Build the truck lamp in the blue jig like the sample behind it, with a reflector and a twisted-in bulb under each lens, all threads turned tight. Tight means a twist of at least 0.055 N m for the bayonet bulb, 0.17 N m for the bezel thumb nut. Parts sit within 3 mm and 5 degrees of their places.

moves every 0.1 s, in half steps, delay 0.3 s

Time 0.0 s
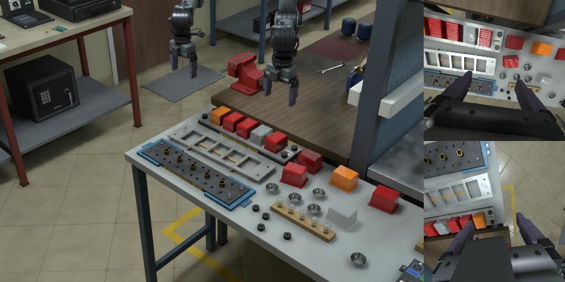C534 R469727701500600500427500569094e477680791 L555717628500600500573500431094e570682715

hold
B503502500
B510508500
B520517500
B529525499
B537531499
B543536499
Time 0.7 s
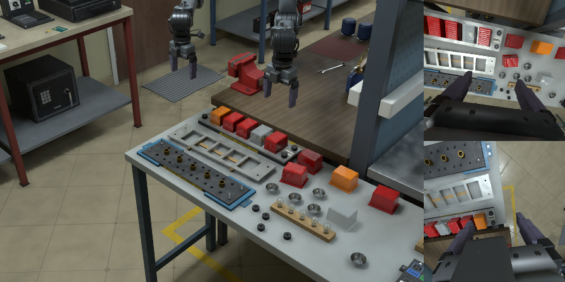C534 R469727696500600500427500569094e476680785 L554717623500600500573500431094e569682710

B546539499
B547540499
B546539500
B543536500
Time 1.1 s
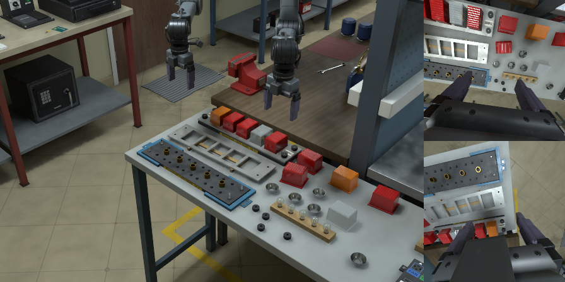C534 R467727672500600500428500569094e475680762 L553717599500600500572500431094e568682686

B538531499
B531526499
B522517500
B513506500
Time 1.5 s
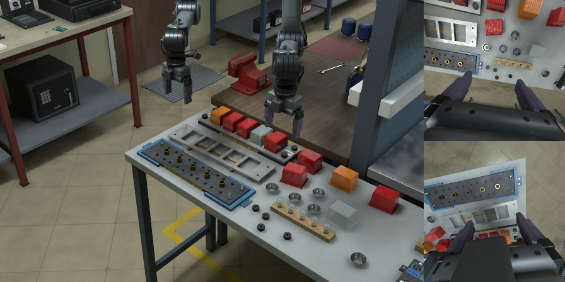C534 R466727646500600500428500569094e473680737 L551717574500600500572500431094e566682661

hold
hold
hold
hold
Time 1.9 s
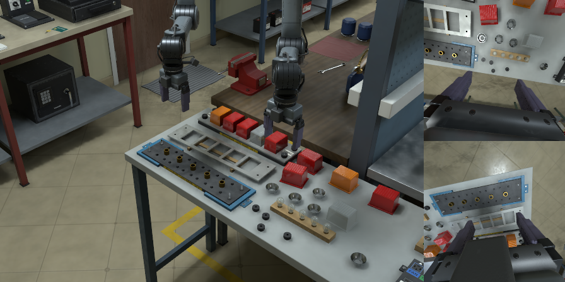C534 R464727639500600500428500569094e472680729 L549717566500600500572500431094e564682653

hold
hold
R489498502500502500500 L507498493500502500500
R474494507500506500500 L517496482500504500464
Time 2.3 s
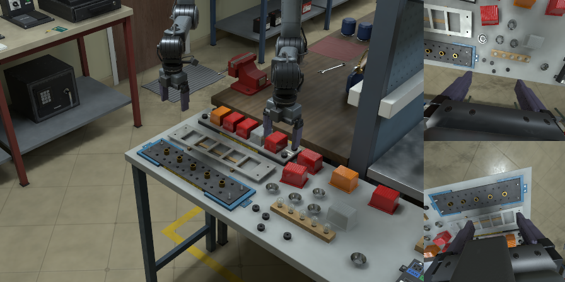C534 R464727639500600500428500569094e472680729 L549717566500600500572500431094e564682653

R452490514500512500500 L535492465500510500500
R432486520500518500500 L549490451500514500500
R416484521500522500500 L561488439500516500500
R405482523500524500500 L567486430500518500500
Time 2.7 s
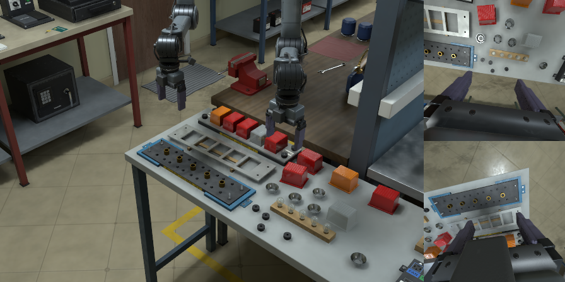C534 R458726641500600500431500573094e471680730 L553716562500600500569500428094e564681650

R402480526500524500500 L572486427499520498500
R403478527500524500500 L573486429499520498500
R401480528501526502500 L571486430500518500500
R400480527501526502500 L570484428498518501500
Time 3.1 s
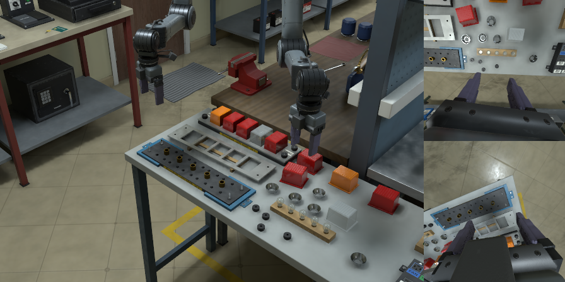C534 R438722646501600500445500583094e467680731 L568713547500600500559500419058e565677636

R400480527500524500500 L572484427497518499500
R403480527500524500500 L571484430499520498500
R403480527501526502500 L571484430499520498500
R405480526501524502500 L570486428500518500500
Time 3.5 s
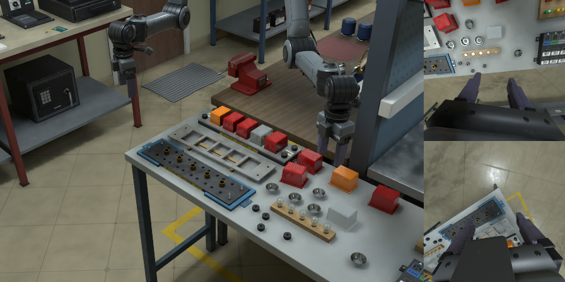C534 R416717652500600500462500592094e461679730 L583710532499600500546500411058e569669620

R411482525500522500500 L565488434500516500500
R423486521500520500500 L555488445499514498500
R445490514500514500500 L538492463499510498500
R468492509501508502500 L524494478497506499500
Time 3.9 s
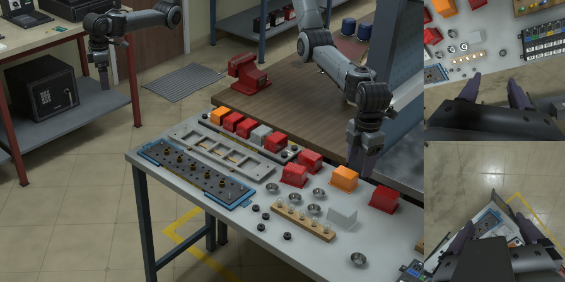C534 R396713658500600500480500598094e452676727 L598707516499600501533501406058e578654604

R484496505 L511498488
hold
L500500500500500500500
hold
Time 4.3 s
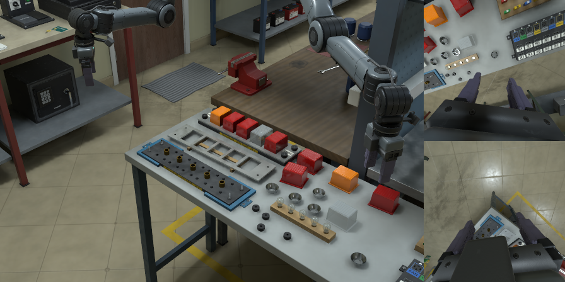C534 R387711661500600500487500599094e447674726 L604706510500600500528500404058e582645598

hold
R500504500 L500504500
R500512500e503512498 L500512500e498512501
R502520499e503524498 L500520500e498524501
R503528501e500532500 L498528501e498532501
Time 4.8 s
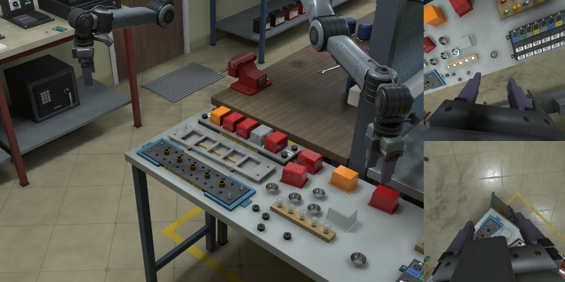C534 R387711661500600500487500599094e447674726 L604706510500600500528500404058e582645598

R500534500e498536501 L500534500e500536500
R500542500e500540500 L500542500e500540500
R500548500e502542499 L500548500e500540500
R500552500e503542501 L500552500e502538499
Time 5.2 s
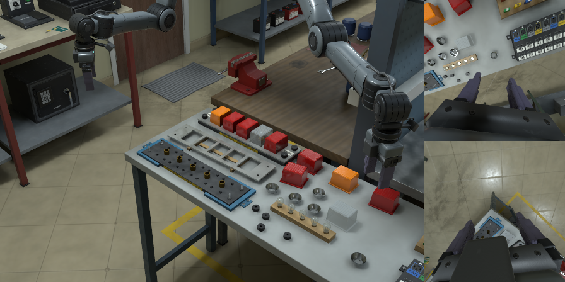C534 R387718661500600500487500599094e448681726 L604713510500600500528500404058e582651598

R500546500e501540502 L500546500e502538499
R500540500e500540500 L500538500e500540500
R500538500e500540500 L500536500e500540500
R500536500e500540500 L500538500e499540498
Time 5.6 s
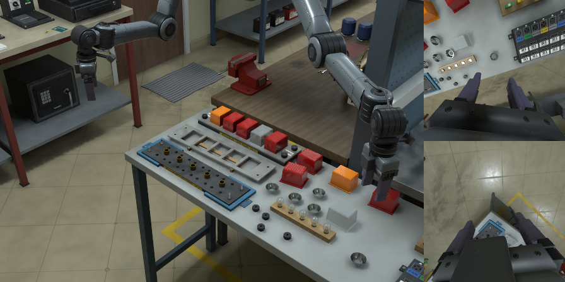C534 R387729661500600500487500599094e448690726 L604724511500600500528500404058e582660598

R500538500e500540500 L500540500e499540498
R500542500e500540500 L500542500e499540498
R500540500e500540500 L500540500e500538500
R500538500e500540500 L500538500e500538500
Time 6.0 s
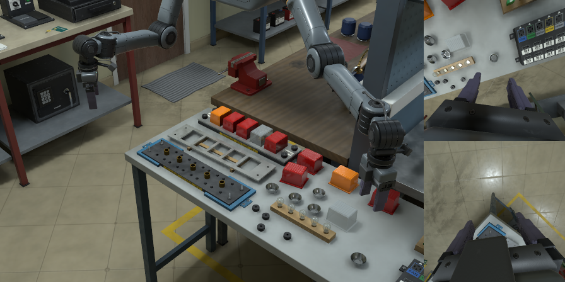C534 R387737661500600500487500599094e448699726 L604732510500600500528500404058e582669598

R500536500e500540500 L500536500e500540500
R500540500e500540500 L500540500e500540500
R500542500e500540500 L500540500e499540498
R500538500e500540500 L500538500e499540498
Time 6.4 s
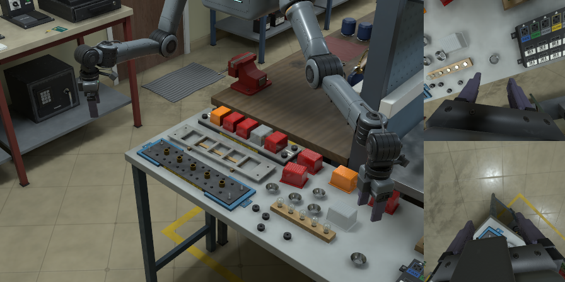C534 R387746661500600500487500599094e448707726 L604741510500600500528500404058e582678598

R500536500e500540500 L500536500e500540500
R500540500e500540500 L500540500e500540500
R500540500e500540500 L500540500e500540500
R500540500e500540500 L500540500e500540500
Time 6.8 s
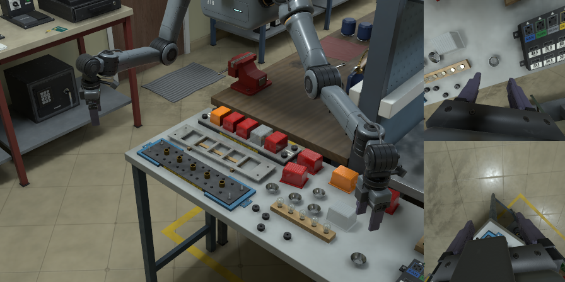C534 R387755661500600500487500599094e448716726 L604749510500600500528500404058e582686598

R500540500e500540500 L500540500e500538500
R500538500e500540500 L500538500e500538500
R500538500e500540500 L500538500e500538500
R500540500e500540500 L500540500e500538500
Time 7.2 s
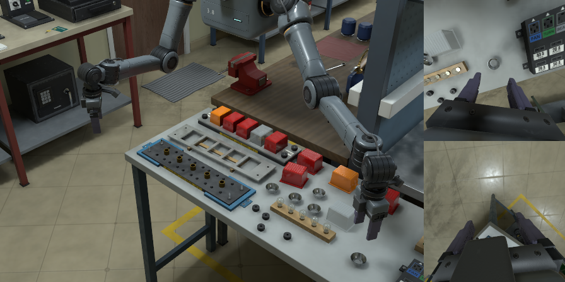C534 R387764661500600500487500599094e448725726 L604759510500600500528500404058e582695598

R500540500e500540500 L500540500e500538500
R500538500e498540501 L500538500e500540500
R500538500e498540501 L500538500e499540498
R500540500e500540500 L500540500e499540498
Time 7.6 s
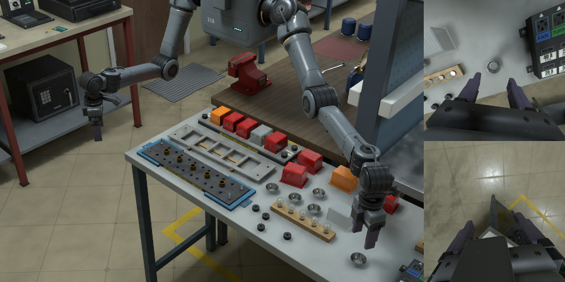C534 R387772661500600500487500599094e448734726 L604767510500600500528500404058e582704598

R500540500e500540500 L500540500e500540500
R500536500e500540500 L500534500e500542500
R500526500e499540498 L500526500e498542501
R500518500e499528498 L500520500e500530500
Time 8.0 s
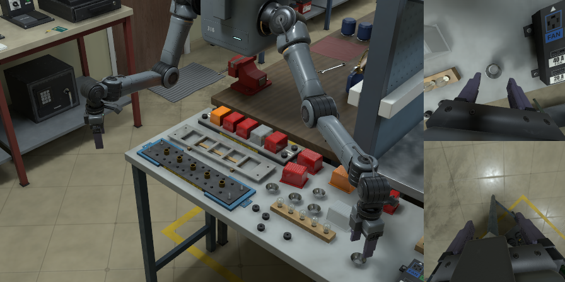C534 R387781661500600500487500599094e448743726 L604776510500600500528500404058e582713598

R500510500e500514500 L500512500e500512500
Re500502500
hold
hold
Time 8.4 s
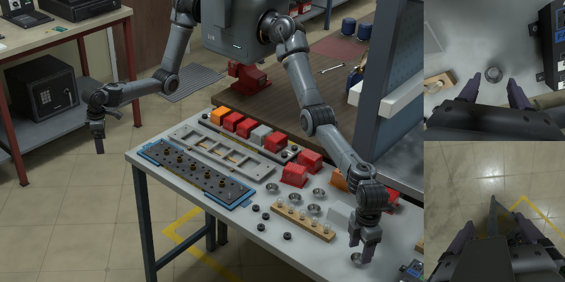C534 R387785661500600500487500599094e448749725 L604780510500600500528500404058e582719598

hold
R500502500 L501508502
L501514502
L499524503
L499530503
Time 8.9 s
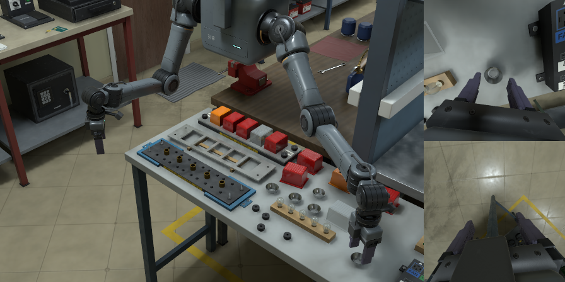C534 R387786661500600500487500599094e448749726 L604781510500600500528500404058e582719598

L499526503
L500516500
L500508500
hold
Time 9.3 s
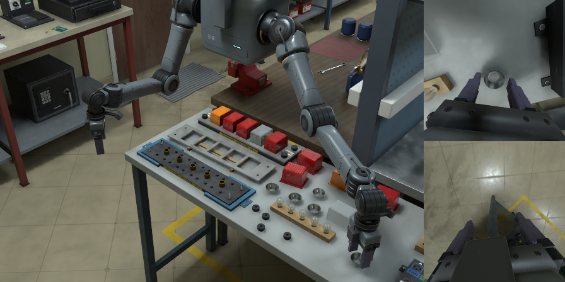C534 R387786661500600500487500599094e448749725 L604786511500600500528500404058e583719598

hold
L500500500500500500484
hold
hold
hold
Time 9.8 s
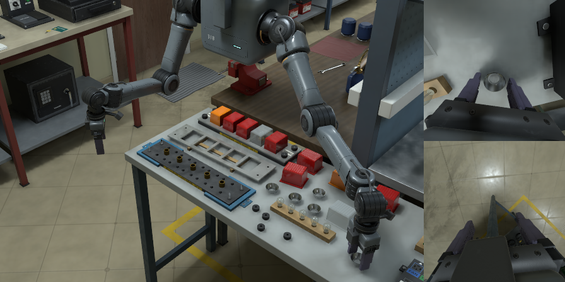C534 R387786661500600500487500599094e448749725 L604787511500600500528500404058e583719598

hold
hold
hold
hold
R500498500 L500498500
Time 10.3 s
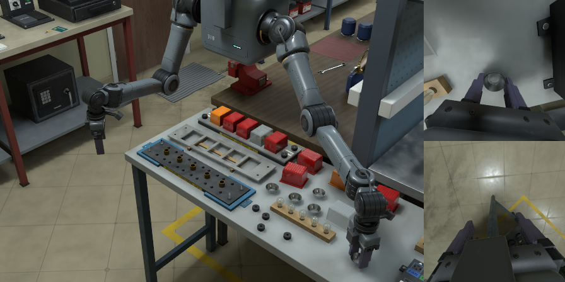C534 R387786661500600500487500599094e448749725 L604787511500600500528500404043e583719598

R500490500e500490500 L500490500e499488498
R500478500e500476500 L500478500e499476498
R499466498e500464500 L500466500e500464500
R500458500e500458500 L500458500e500460500
R500448500e497456499 L500450500e500458500
R500448500e497458499 L500448500e500460500
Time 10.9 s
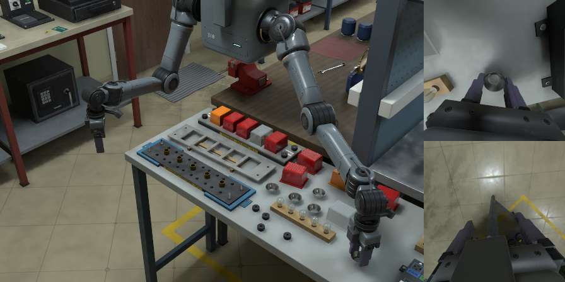C534 R387782661500600500487500599094e448744725 L604784511500600500528500404043e583714598

R500454500e499460498 L500454500e500460500
R500460500e500460500 L500460500e500460500
R500464500e500460500 L500462500e500458500
R500462500e500460500 L500462500e500458500
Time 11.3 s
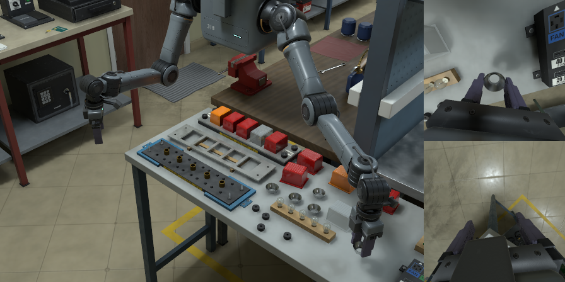C534 R387771661500600500487500599094e447735725 L604773511500600500528500404043e583705598

R500460500e500460500 L500460500e500460500
R500460500e500460500 L500458500e500460500
R500460500e500460500 L500458500e500460500
R500460500e500460500 L500460500e500460500
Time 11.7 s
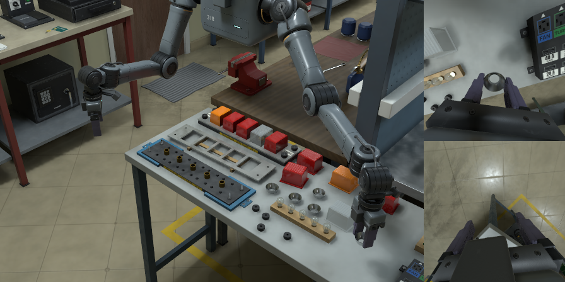C534 R387762661500600500487500599094e447726725 L604764511500600500528500404043e583696598

R500462500e500460500 L500464500e500460500
R500462500e500460500 L500464500e500460500
R500462500e500460500 L500462500e500460500
R500462500e500460500 L500460500e500460500
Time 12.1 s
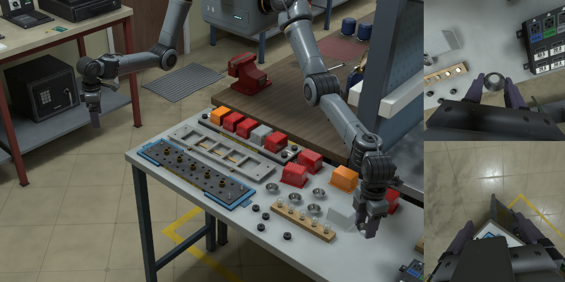C534 R387753661500600500487500599094e447717725 L604755511500600500528500404043e582688598

R500462500e501460502 L500462500e500458500
R500468500e503460501 L500468500e501456497
R500480500e503470501 L500478500e501466497
R500492500e501486502 Le500484500
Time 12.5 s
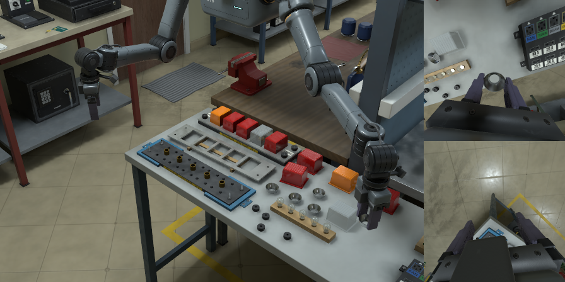C534 R387745661500600500487500599094e447708725 L604746511500600500528500404043e582678598

R501498502
hold
hold
hold
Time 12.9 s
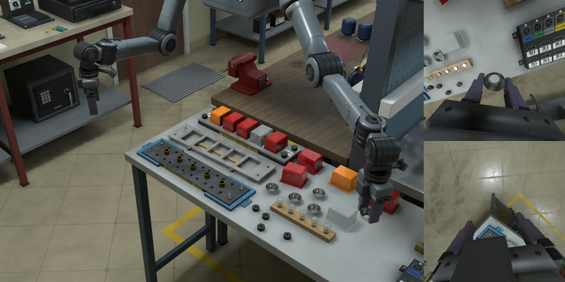C534 R387741661500600500487500599094e448704726 L604743511500600500528500404043e583674598

L491500508
L477504520
L457510537
L441512553
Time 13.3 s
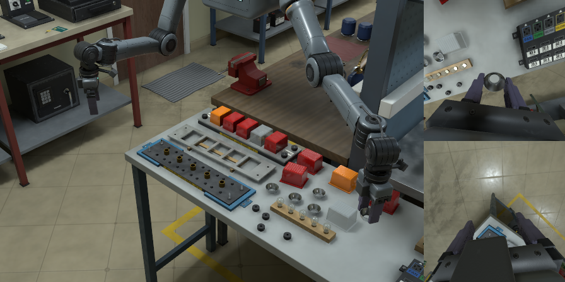C534 R388741661500600500487500599094e448704726 L604742511500600499528500404043e582675599

L430516565
L422518570
L418518572
L418518572
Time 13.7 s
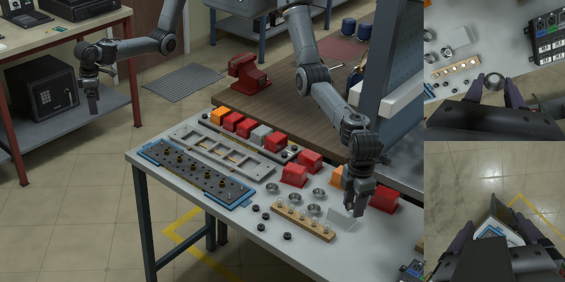C534 R387741661500600500487500599094e448704726 L592745522500600499528499404043e574691611

L418516572
L419516570
L419518570
L420518571
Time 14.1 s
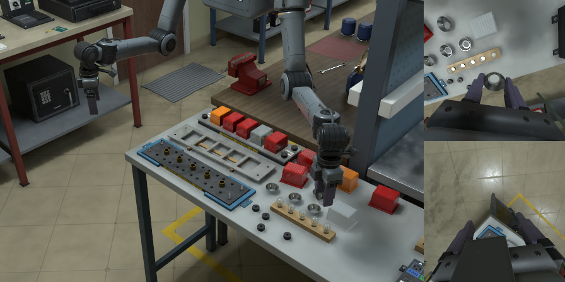C534 R387741661500600500487500599094e448704726 L574749538500600499528499404043e565703628

L418516572
L420516571
L420516571
L420518571
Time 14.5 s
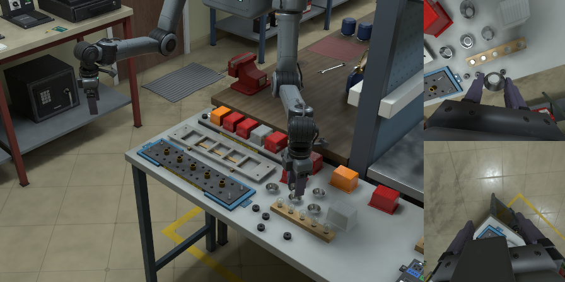C534 R387741661500600500487500599094e448704726 L556752554500600499528499404043e560709644

L419518570
L420516571
L420516571
L420516571
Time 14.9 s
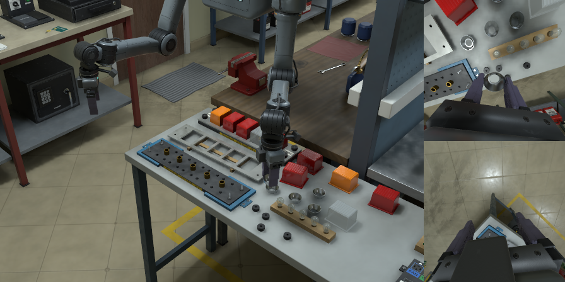C534 R387741661500600500487500599094e448704726 L538756570500600499528499404043e559712658

L420516571
L420518571
L420516571
L419516570
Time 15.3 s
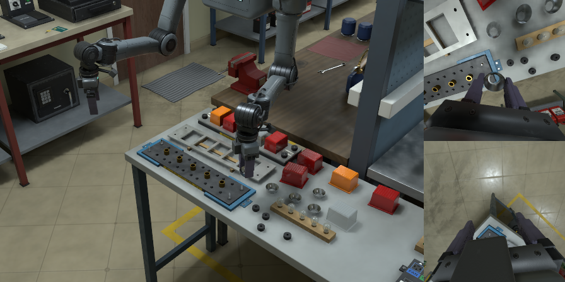C534 R387741661500600500487500599094e448704726 L520759586500600499528499404043e562712666

L420516571
L420516571
L420516571
L419516570
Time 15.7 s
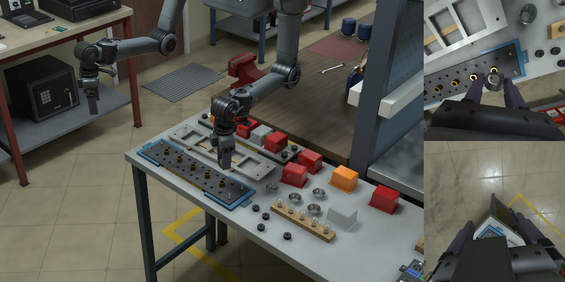C534 R387741661500600500487500599094e448704726 L502763602500600499528499404043e565712668

L422516570
L422516570
L420516571
L417516571
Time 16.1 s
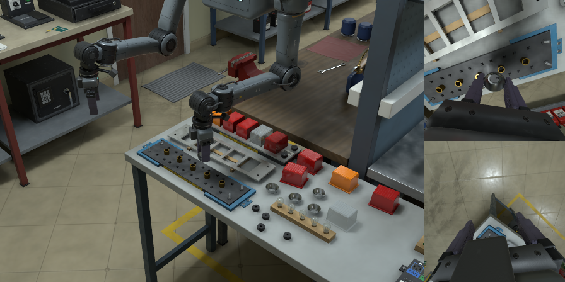C534 R387741661500600500487500599094e448704726 L485767618500600499528499404043e562712665

L417516571
L422516570
L429520563
L439524554
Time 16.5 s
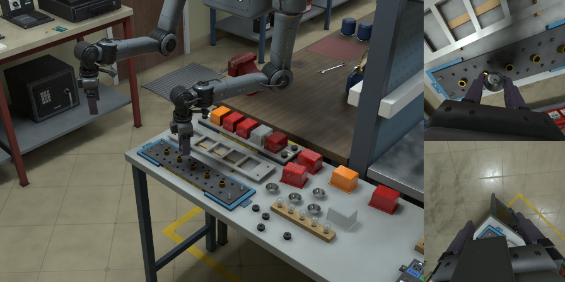C534 R387741661500600500487500599094e448704726 L467771634500600500528500404043e553711662

L459524536
L479522519
L493512507
hold
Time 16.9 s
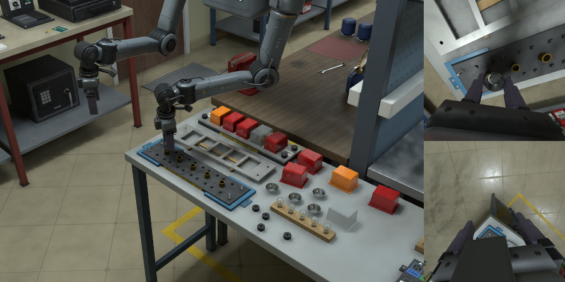C534 R387741661500600500487500599094e448704726 L454776645500600500528500404043e542709663

L502500499
hold
hold
hold
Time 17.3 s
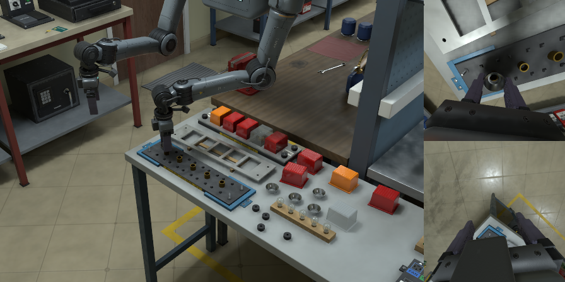C534 R387741661500600500487500599094e448704726 L453777646500600500528500404043e541709663

L499502503
L498506504
L498508504
L498512501
L500516500
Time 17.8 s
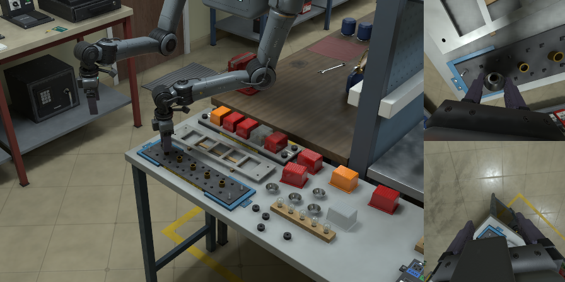C534 R387741661500600500487500599094e448704726 L453778647500600500528500404043e541709663

L502518499
L500518500
L500514500
L500508500
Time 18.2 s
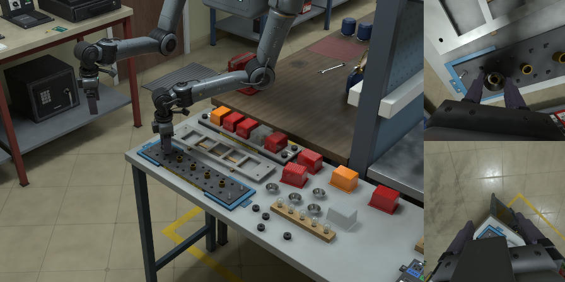C534 R387741661500600500487500599094e448704726 L453781647500600500528500404043e540709663

hold
hold
L500500500500500500509
hold
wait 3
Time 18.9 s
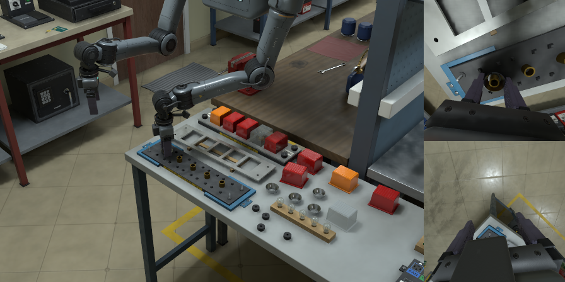C534 R387741661500600500487500599094e448704726 L453783647500600500528500404043e540709663

hold
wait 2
L500486500
L503472498500500500506
L522460486500502500500
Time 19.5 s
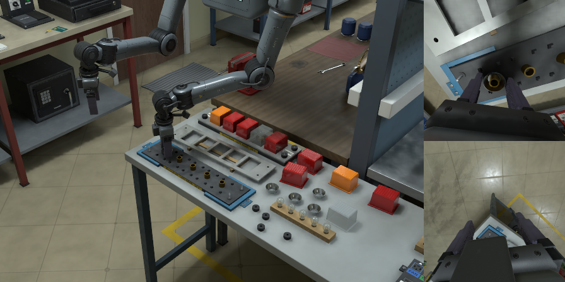C534 R387741661500600500487500599094e448704726 L453783647500600500528500404052e540709663

L548458471
L573472455500502500500
L588490445500504500500
L596500442
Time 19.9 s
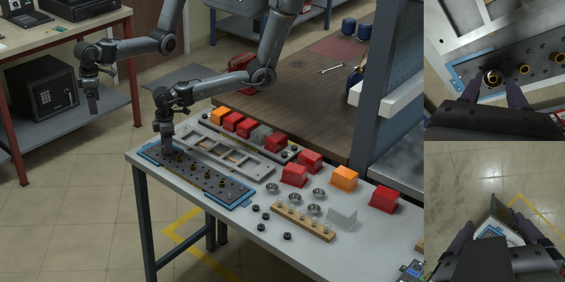C534 R387741661500600500487500599094e448704726 L456776645499600500527500404057e546710663

L597500440499502498500
L595498441499504498500
L595498441500504500500
L594500443500504500500
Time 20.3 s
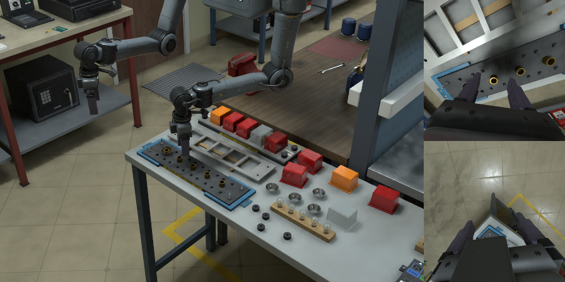C534 R387741661500600500487500599094e448704726 L475774633499600500525500403058e562712665

L593500442
L592498440499504498500
L595498441
L595498441500504500500
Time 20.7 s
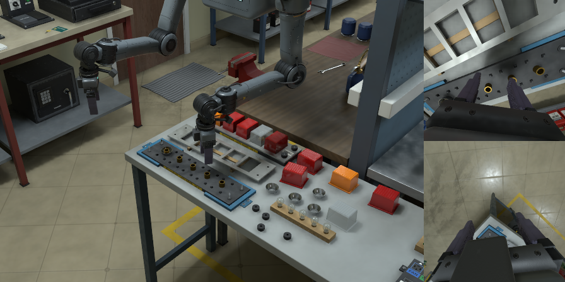C534 R387741661500600500487500599094e448704726 L496773620499600500522500402058e571711673

L593498442500504500500
L593498442
L595498441499504498500
L595498441
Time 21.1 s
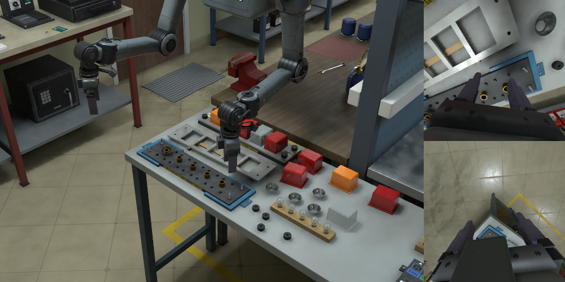C534 R387741661500600500487500599094e448704726 L517773606499600500519500402058e570711680

L594498439500504500500
L595498441
L595498441499504498500
L595498441
